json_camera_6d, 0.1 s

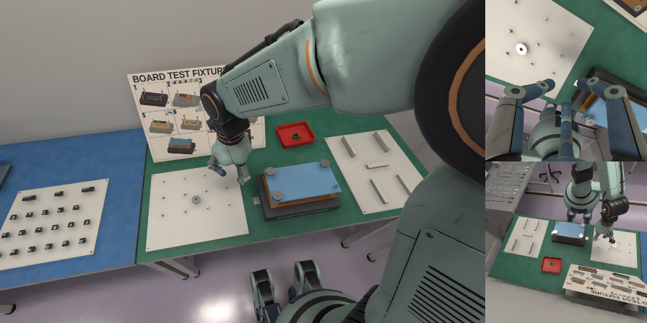R -25 28 583, 1 56 83, 99 -10 5, 41, tips 0 -29 146, 25 14 146, -25 15 146. Base. Head -10 56. Camera 643, 0 -56 -83
{"arm": {"position": [-0.025, 0.028, 0.583], "rotation": [-0.110, -0.821, 0.560, 0.994, -0.097, 0.052], "gripper": 0.041, "thumb": [0.000, -0.029, 0.146], "index": [0.025, 0.014, 0.146], "middle": [-0.025, 0.015, 0.146]}, "base": [0.000, 0.000, 0.000], "head": [-0.175, 0.976]}

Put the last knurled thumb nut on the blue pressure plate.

{"arm": {"position": [-0.079, 0.044, 0.586], "rotation": [-0.505, -0.709, 0.492, 0.863, -0.419, 0.282], "gripper": 0.042, "thumb": [0.000, -0.029, 0.146], "index": [0.025, 0.014, 0.146], "middle": [-0.025, 0.015, 0.146]}, "base": [0.000, 0.000, 0.000], "head": [-0.174, 0.976]}
